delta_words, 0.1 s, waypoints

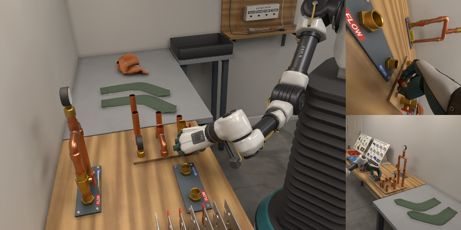R 25 599 759, -14 76 63, -97 0 -22, 16, tips 15 31 124, 21 62 125, 3 63 125, -13 57 121, -28 60 109. Base. Camera 1447, -2 52 86, 100 4 0

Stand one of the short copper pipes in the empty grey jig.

R left 1 up 3 tipaway 0 close 14t500508498i499495499m500497499r500500500l500500500 B500500500
